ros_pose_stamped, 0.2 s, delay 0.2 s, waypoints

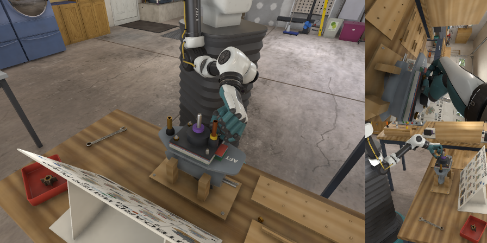R 464 -358 198, 7 -71 -70, 100 10 0, 0, tips 18 36 105, 19 59 108, 6 43 71, -9 40 63, -21 39 57. Base. Camera 781 -631 562, -70 38 -61, 47 88 1
pose: {position: {x: 0.4645, y: -0.3575, z: 0.1976}, orientation: {x: 0.620, y: 0.683, z: -0.261, w: 0.286}}
gripper: {position: 0.0005}
thumb: {thumb_x: 0.0175, thumb_y: 0.0355, thumb_z: 0.1050}
index: {index_x: 0.0190, index_y: 0.0586, index_z: 0.1078}
middle: {middle_x: 0.0061, middle_y: 0.0434, middle_z: 0.0709}
ring: {ring_x: -0.0095, ring_y: 0.0399, ring_z: 0.0627}
little: {little_x: -0.0207, little_y: 0.0389, little_z: 0.0565}
base: {forward: 0.0000, left: 0.0000, turn_left: 0.000}

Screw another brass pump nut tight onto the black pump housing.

pose: {position: {x: 0.4604, y: -0.3561, z: 0.1969}, orientation: {x: 0.792, y: 0.470, z: -0.335, w: 0.198}}
gripper: {position: 0.0000}
thumb: {thumb_x: 0.0175, thumb_y: 0.0385, thumb_z: 0.1035}
index: {index_x: 0.0194, index_y: 0.0549, index_z: 0.1058}
middle: {middle_x: 0.0061, middle_y: 0.0434, middle_z: 0.0698}
ring: {ring_x: -0.0095, ring_y: 0.0400, ring_z: 0.0616}
little: {little_x: -0.0200, little_y: 0.0391, little_z: 0.0554}
base: {forward: 0.0001, left: 0.0002, turn_left: 0.001}
